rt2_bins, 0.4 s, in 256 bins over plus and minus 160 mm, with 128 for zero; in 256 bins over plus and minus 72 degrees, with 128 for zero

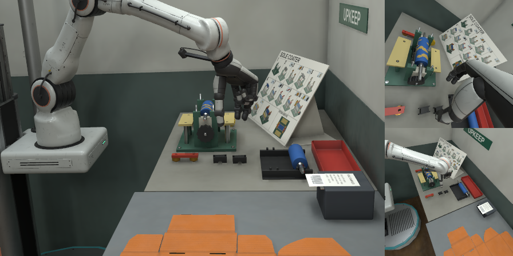R 663 -109 134, -1 -9 -100, 53 84 -8, 96, tips 21 6 177, 33 122 178, 9 125 178, -14 57 94, -30 56 85. Base. Camera 669 -1569 532, -9 96 -28, 100 8 -5

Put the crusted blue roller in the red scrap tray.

0 100 183 161 132 126 85 137 128 138 128 128 119 128 128 119 128 128 128 128 128 128 128 128 128 128
